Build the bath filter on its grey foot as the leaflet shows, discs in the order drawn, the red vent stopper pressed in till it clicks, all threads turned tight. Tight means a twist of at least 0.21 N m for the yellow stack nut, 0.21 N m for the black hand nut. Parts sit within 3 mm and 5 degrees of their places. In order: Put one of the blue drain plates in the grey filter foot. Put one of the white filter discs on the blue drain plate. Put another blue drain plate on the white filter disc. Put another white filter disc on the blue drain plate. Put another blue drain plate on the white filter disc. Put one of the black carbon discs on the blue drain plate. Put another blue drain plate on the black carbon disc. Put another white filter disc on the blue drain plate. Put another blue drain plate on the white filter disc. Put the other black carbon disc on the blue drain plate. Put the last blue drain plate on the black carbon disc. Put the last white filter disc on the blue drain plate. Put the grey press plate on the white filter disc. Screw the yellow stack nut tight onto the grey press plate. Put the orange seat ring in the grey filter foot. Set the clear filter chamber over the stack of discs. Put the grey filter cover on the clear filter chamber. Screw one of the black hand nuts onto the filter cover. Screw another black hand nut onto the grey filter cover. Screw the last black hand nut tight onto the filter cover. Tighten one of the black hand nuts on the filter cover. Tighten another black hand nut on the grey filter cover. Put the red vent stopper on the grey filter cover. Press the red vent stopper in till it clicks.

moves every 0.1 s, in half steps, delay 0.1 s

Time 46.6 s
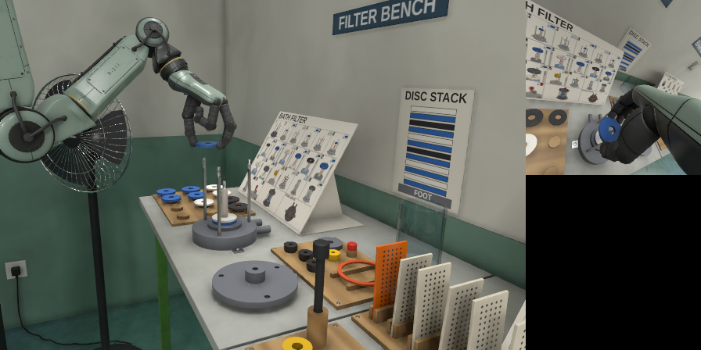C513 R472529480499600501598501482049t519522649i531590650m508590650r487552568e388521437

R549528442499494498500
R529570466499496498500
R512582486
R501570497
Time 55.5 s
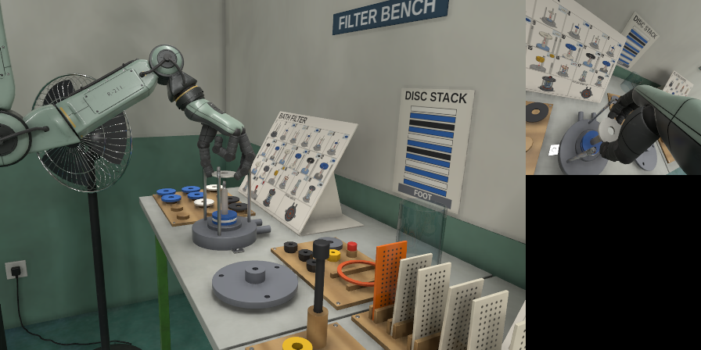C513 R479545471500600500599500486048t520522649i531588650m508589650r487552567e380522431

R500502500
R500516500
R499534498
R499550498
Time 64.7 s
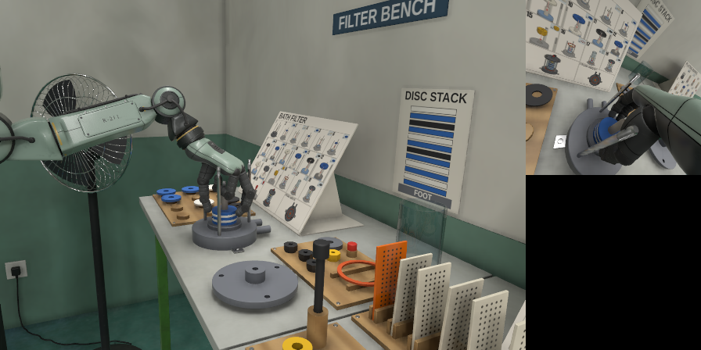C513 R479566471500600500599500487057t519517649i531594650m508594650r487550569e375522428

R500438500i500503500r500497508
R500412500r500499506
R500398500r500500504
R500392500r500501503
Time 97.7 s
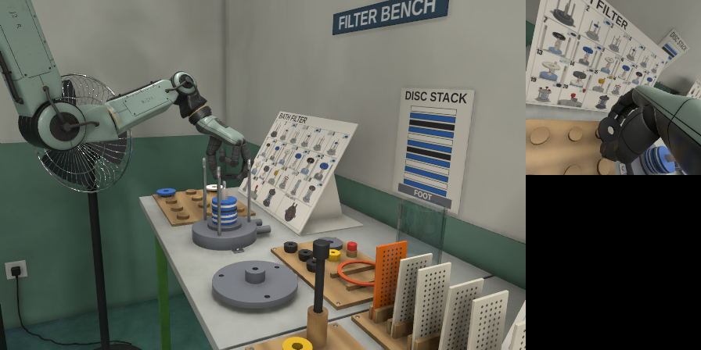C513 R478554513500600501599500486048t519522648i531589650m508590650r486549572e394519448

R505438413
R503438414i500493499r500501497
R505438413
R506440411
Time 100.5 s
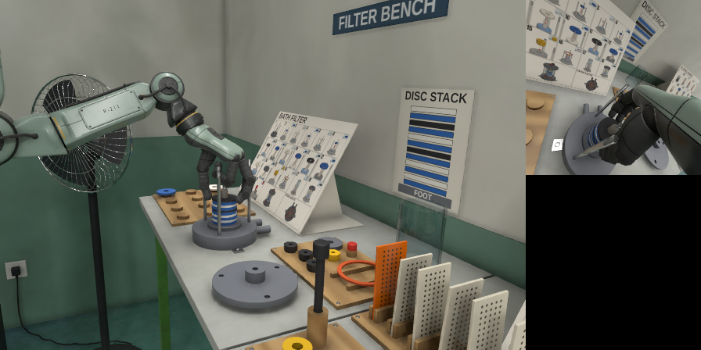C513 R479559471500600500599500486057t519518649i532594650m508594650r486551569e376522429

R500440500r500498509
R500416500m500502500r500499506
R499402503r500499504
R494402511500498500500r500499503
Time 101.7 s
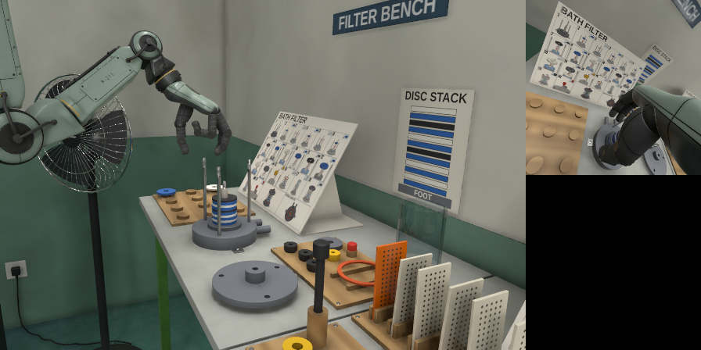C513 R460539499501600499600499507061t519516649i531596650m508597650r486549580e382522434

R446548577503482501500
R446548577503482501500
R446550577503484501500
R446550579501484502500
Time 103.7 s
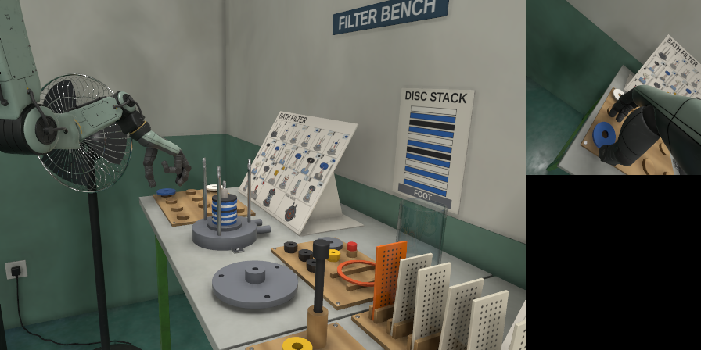C513 R426574548500600500591500542061t519516649i531596650m508597650r486549580e383520448

R499530503t501502500i500498500m500498500
R500518500t501505500i500495500m500495500
R500508500t500509500i500492500m500491500
Rt500505500i500495500m500495500
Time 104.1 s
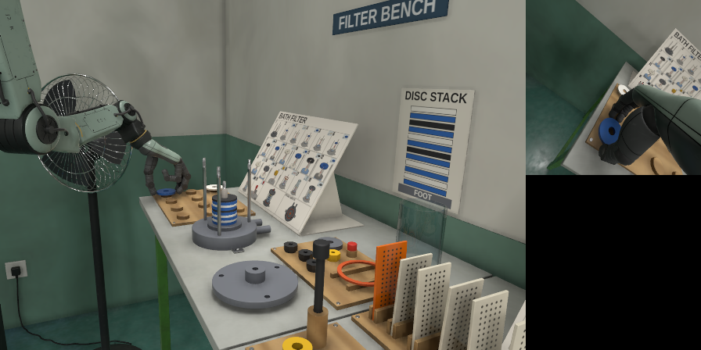C513 R426578549500600500591500542053t520520649i531592650m508592650r486549580e383520448

R500502500t500499500i500495500m500499500
R500500500t500502500i500499500m500498500
R499494498t501508499i500498500m500496499r500500498
R500470496t501514498i500497499m500494498r500500496
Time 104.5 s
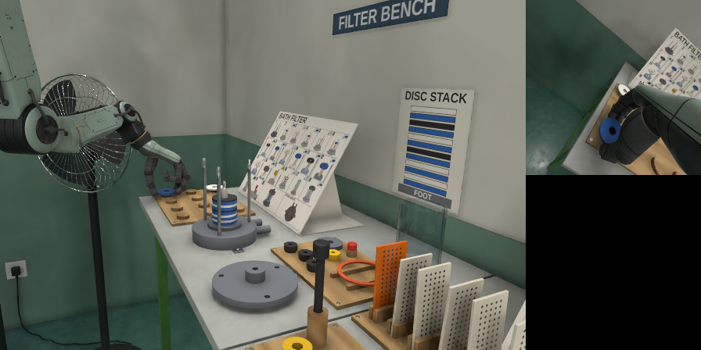C513 R426578548500600500591500542051t519520649i531589650m508591650r486549580e383520448

R507446491500502500500t501514498i499495499m500494498
R524436468500508500500t501514498i499493499m500492498r500500496
R538436447500512500500t501513498r500500497
R546440435500514500500r500500497
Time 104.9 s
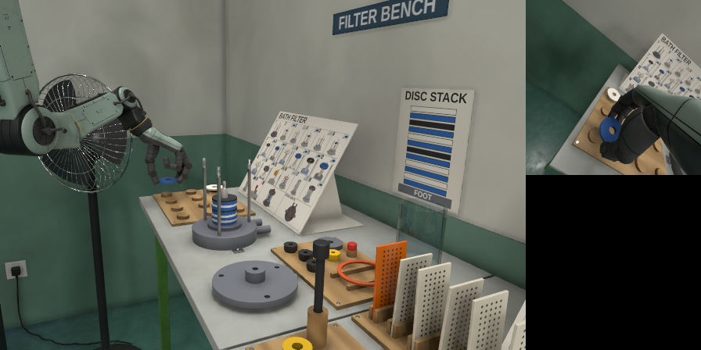C513 R431565542500600500593500537048t520522649i531589650m508590650r486549574e383521444

R550446429498514501500r500501497
R551452426498514501500
R551452426497516499500r500501497
R551454426497516499500
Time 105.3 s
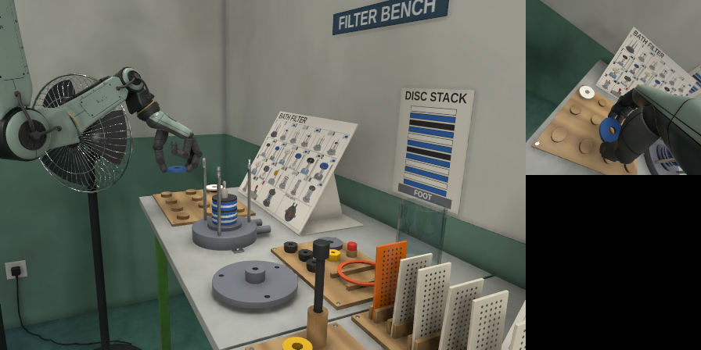C513 R442553526500600500596500526048t520522649i531589650m508590650r486550571e382522437

R551454426497516499500r500501497
R553454426497518499500
R553456426497518499500
R553456426498516501500r500501499
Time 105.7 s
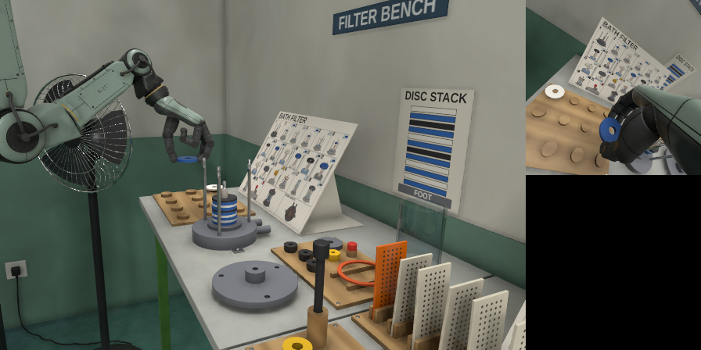C513 R453543509500600500599500514048t520522649i531589650m508590650r486551568e382522435

R553456426500516500500
R555456425499516498500
R554458423497516499500
R554460423497518499500
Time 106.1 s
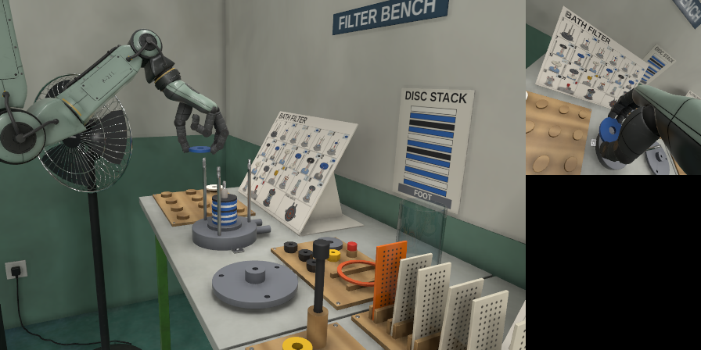C513 R465533492499600501600501502048t520522649i531589650m508590650r486552568e384522435

R556466422497518499500
R557478419497518499500
R554496423497516499500
R538538445497512499500
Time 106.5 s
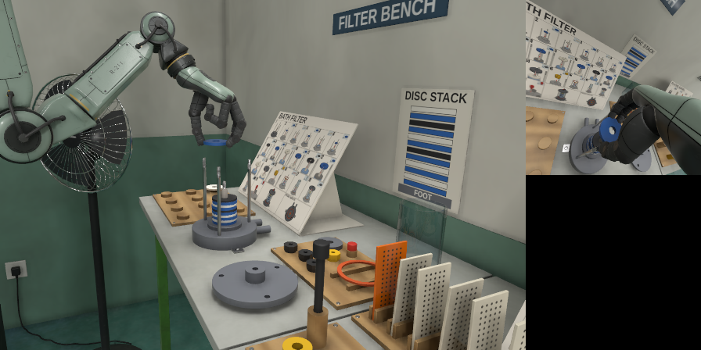C513 R476529475499600500599501490048t520522649i531589650m508590650r486552568e388521436

R523574471
R509580490
R501564497499502498500
R498536501
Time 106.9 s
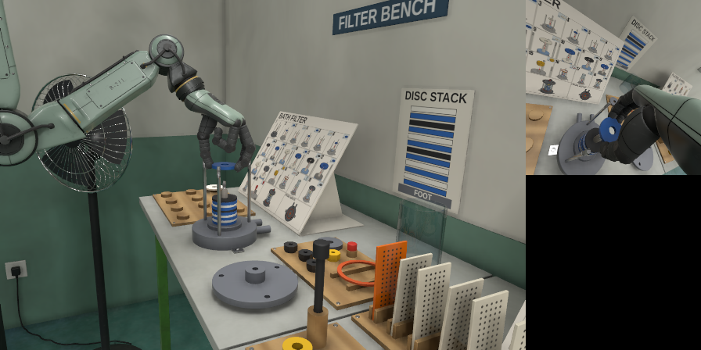C513 R479544471499600500599501486048t520522649i531589650m508590650r486552568e381522432

hold
hold
hold
R501514502
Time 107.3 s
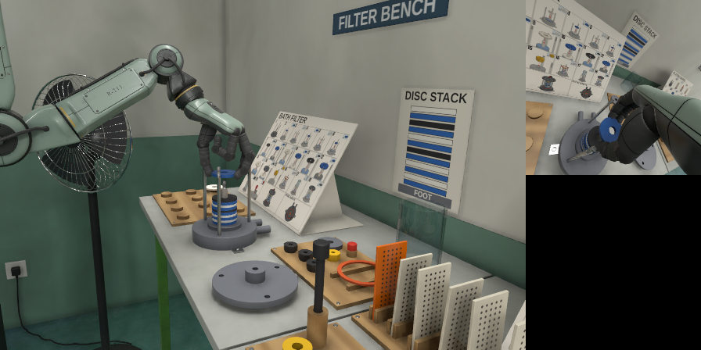C513 R479545471500600500599500486048t520522649i531589650m508590650r486552568e380522431

R501530502
R500542500
R500548500t500510499i500496499m500495499
R500542500t500503500i500499500m500498500
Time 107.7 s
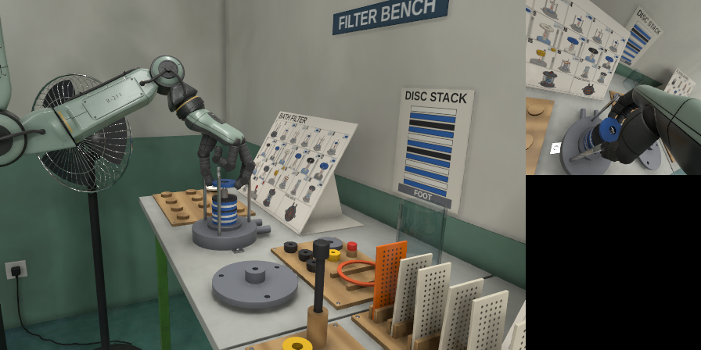C513 R479554471500600500599500486048t520522649i531589650m508590650r486552568e378522430

R500528500t500499500i500501500m500501500
R500514500
R500506500i500501500m500501500
R500502500t500499500i500501500m500501500
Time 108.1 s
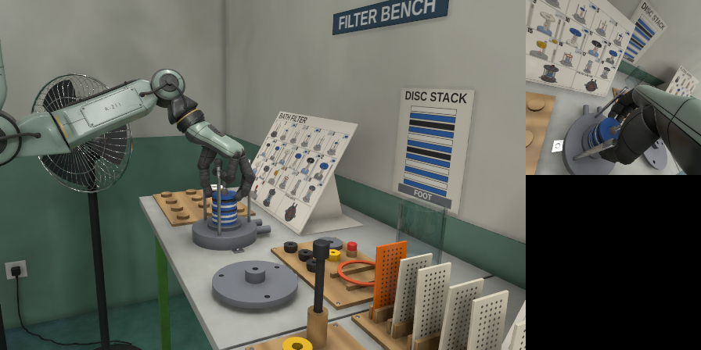C513 R479558471500600500599500486052t519520649i531590650m508592650r486552568e377522429

Rt500497500i500503500m500503500
Rm500504500
Ri500504500m500502500r500499502
R500494500t501500500i500502500r500498506
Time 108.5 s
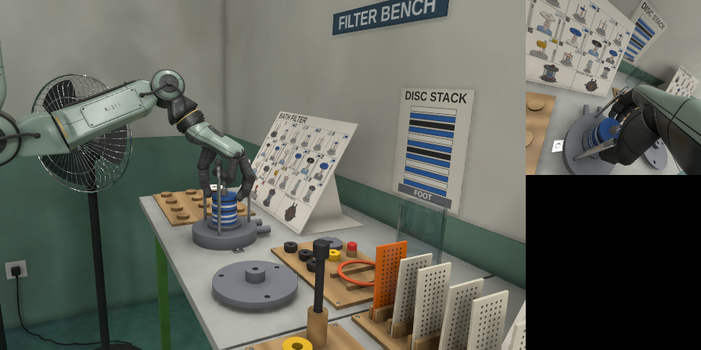C513 R479558471500600500599500486058t519517649i531593650m508595650r486551568e377522429

R500468500t500498500i500504500m500502500r500499506
R500436500r500499507
R500410500r500499506
R500398500
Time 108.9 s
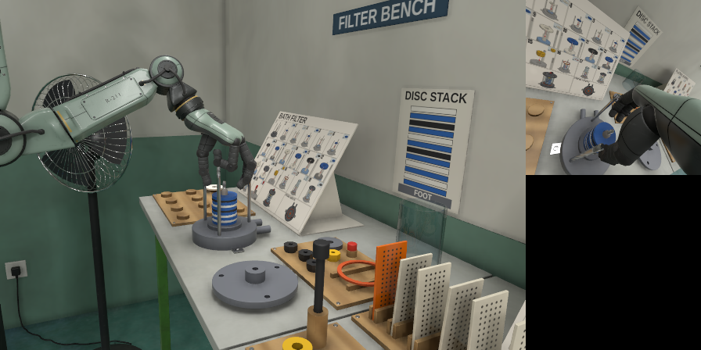C513 R479545471500600500599500486062t519516649i531597650m508597650r486549576e380522431

R499394507r500499503
R497402519
R490444554
R483490589
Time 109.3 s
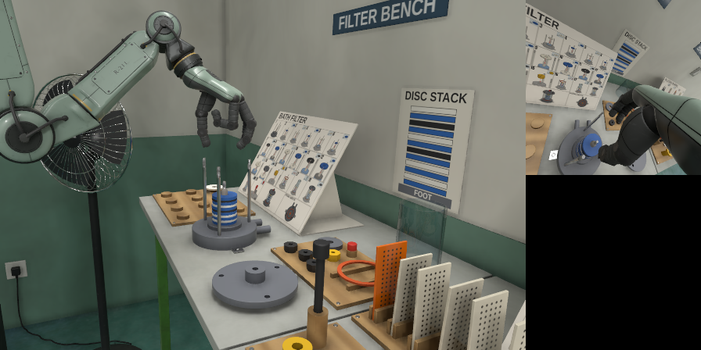C513 R478526477501600500599499486062t519515649i531597650m508597650r486548579e391521438

R480520602
R479536600
R480544597
R481550595
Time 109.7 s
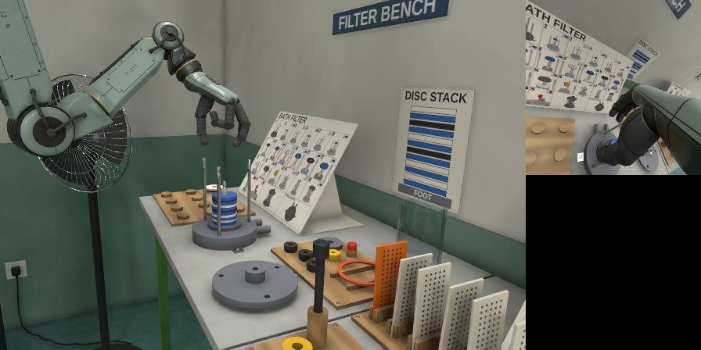C513 R474533499500600499599500486062t519515649i531597650m508597650r486548579e393520445

R483552594
R482552592
R480552593
R480554593
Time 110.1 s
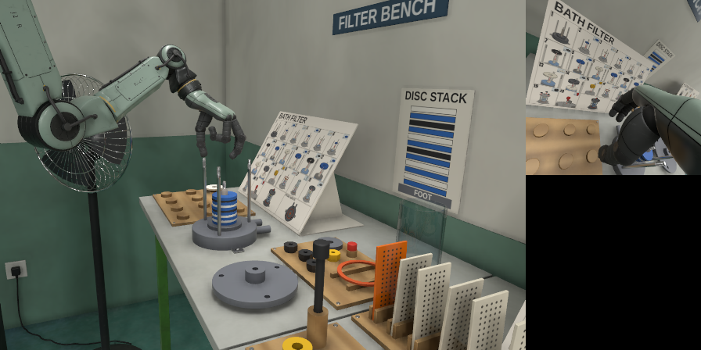C513 R470545520500600499599500486062t519515649i531597650m508597650r486548579e395518454

R482552592
R483552594
R481552595
R480552593
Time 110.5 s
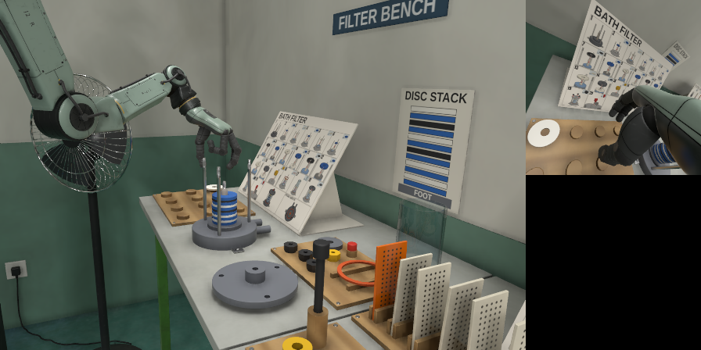C513 R466557541500600499599500486062t519515649i531597650m508597650r486548579e397514466

R483550589
R486548584
R485542573
R489534561
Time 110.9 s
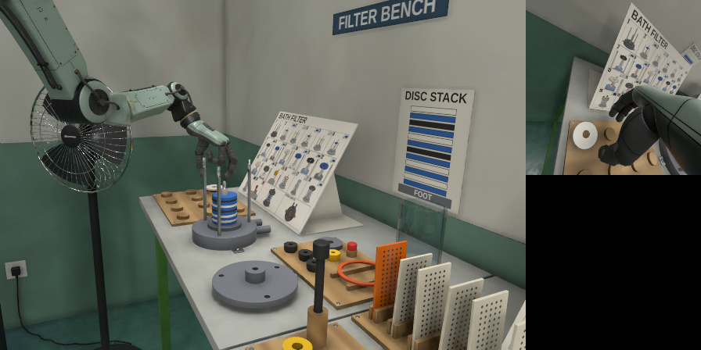C513 R463568560500600499599500486062t519515649i531597650m508597650r486548579e400506481

R494520537
R498506512
hold
hold
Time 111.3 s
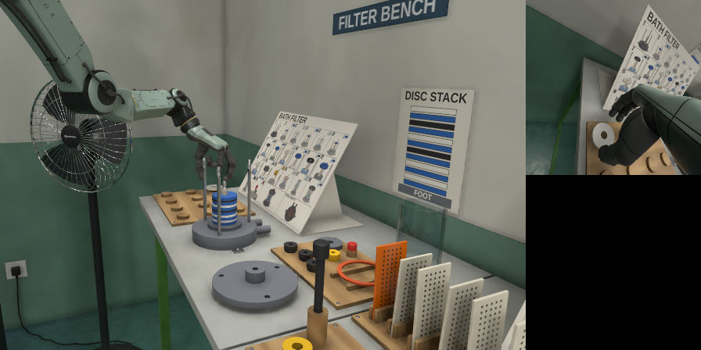C513 R462570564500600499599500486062t519515649i531597650m508597650r486548579e400503485

hold
hold
R501518502
R499536503502498499500
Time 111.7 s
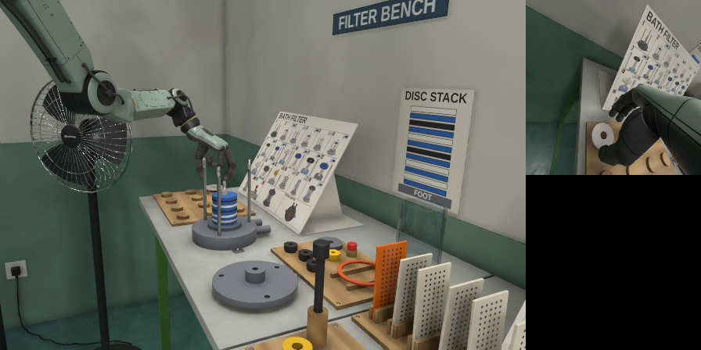C513 R462572565500600500599500486062t519515649i531597650m508597650r486548579e400503485

R498538501
R500530500t500502500i500498500m500498500
R500518500t500506500i500495500m500495500
Rt500509500i500491500m500491500
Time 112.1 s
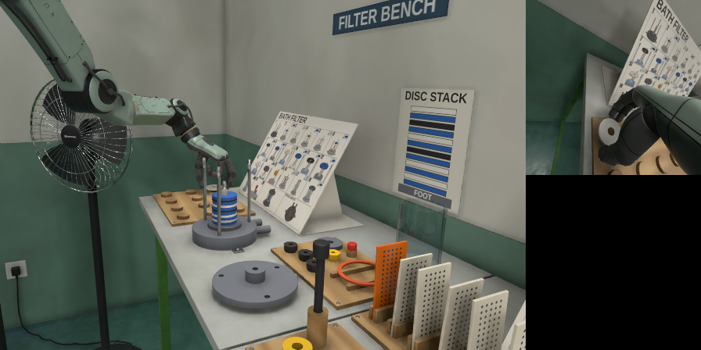C513 R462579565500600500599500487059t519517649i531595650m508595650r486548579e401503486

R499502498t500510500i500495500m500495500
Rt500499500i500495500m500499500
Rt500501500i500499500m500498499
R502496499t500506499i499497500m500495499r500500498
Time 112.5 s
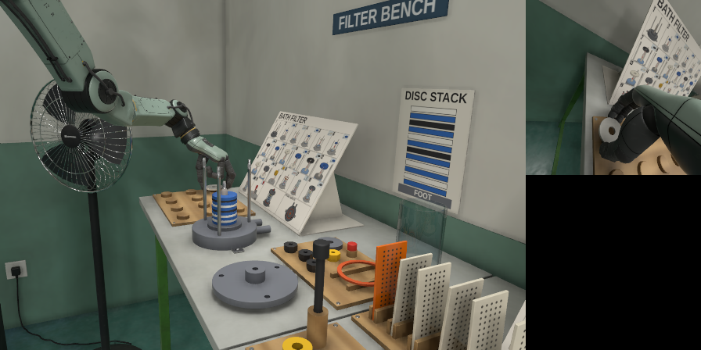C513 R462579565500600500599500487052t519519649i531589650m508592650r486548579e401503486

R503472497t501513498i499496499m500493498r500500496
R502446488t501514498i499495499
R506438467t501514498i500494499m500492498r500500496
R510444446t500513498r500500497
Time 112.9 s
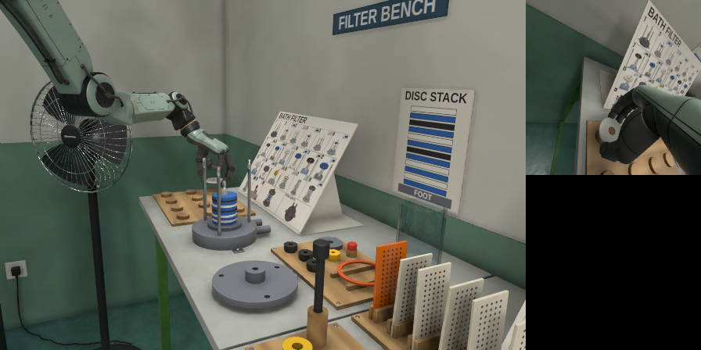C513 R463569561500600501599500487049t520521649i531589650m508591650r486548575e399506481

R513448434r500500497
R516450424r500501497
R518450414
R517452411r500501497
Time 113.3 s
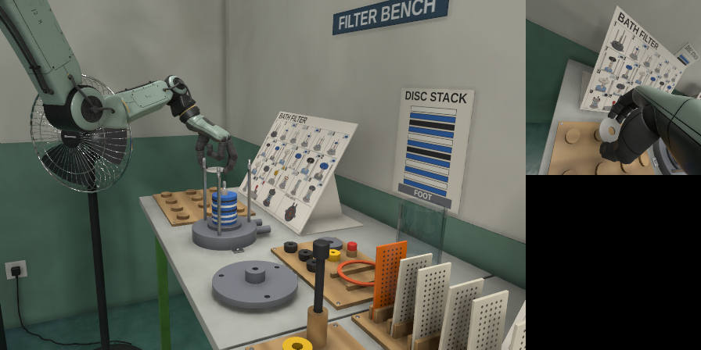C513 R466558545500600501599500487049t519521649i531588650m508591650r486549571e397513467

R517454411
R518454410t501513498i499494499r500501497
R520454409
R518456410
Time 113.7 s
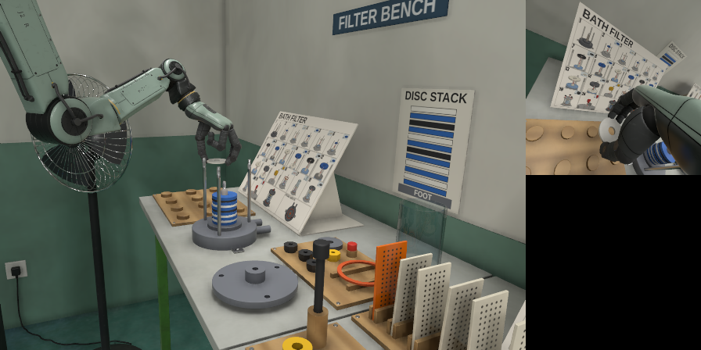C513 R469547525500600501599500487049t520521649i531588650m508591650r486550568e395518455

R518456410r500502499
R518456408
R518456408
R518456408
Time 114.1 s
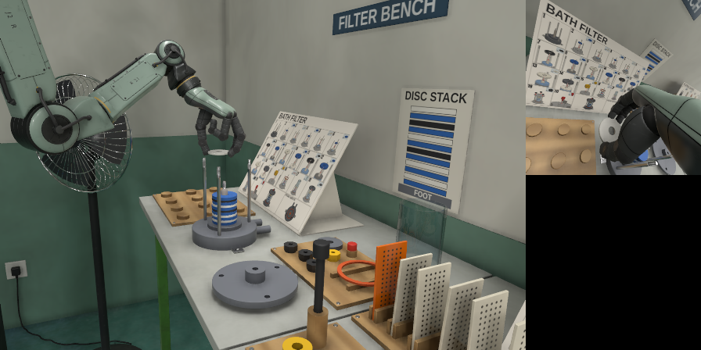C513 R473537504500600501599500487049t520521649i531588650m508591650r486552567e392520446

R520458407
R520464407498502501500
R521472405
R520484403
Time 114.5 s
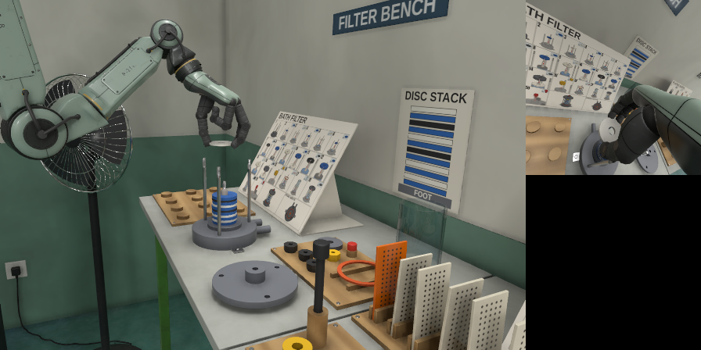C513 R477529484500600501599500487049t520521649i531588650m508591650r486552567e391521439

R516516419
R510558450
R503580477
R501574493
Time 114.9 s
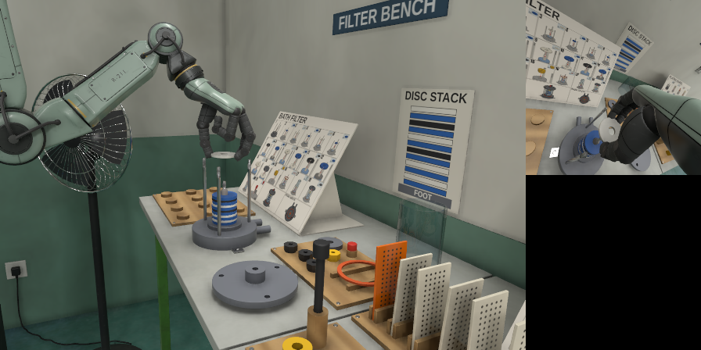C513 R479539471499600501599501487049t520521649i531588650m508591650r486552567e383522433

R500550500
R499522503
hold
R500500500
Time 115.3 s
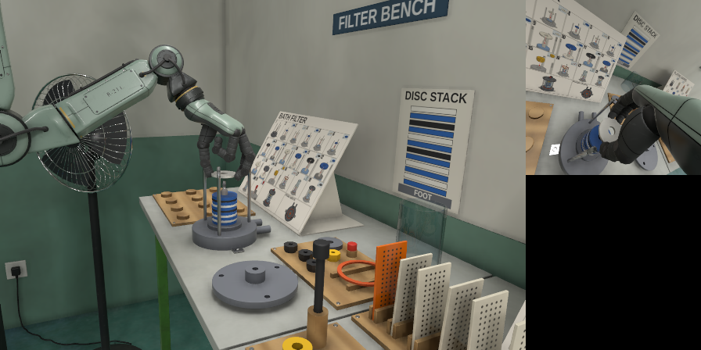C513 R479546471500600500599500486049t520521649i531588650m508591650r486552567e380522431

hold
R500512500
R500532500
R502546499t500507499i500497499m500496499
R500546500t500499500i500499500m500499500
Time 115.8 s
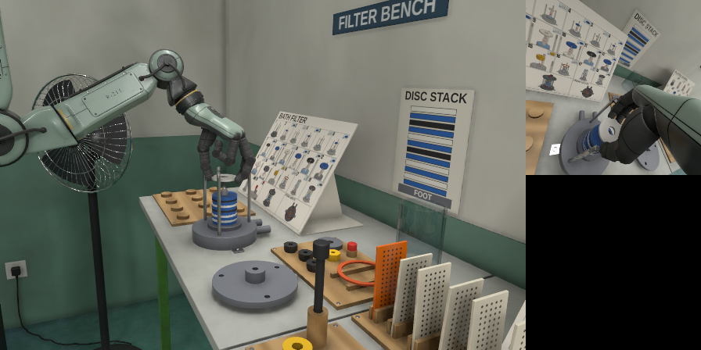C513 R479550471500600500599500487049t520521649i531588650m508591650r486552567e378522430

R500534500i500501500m500501500
R500516500
R500504500t501500500i500502500m500502500
Rt500499500i500502500
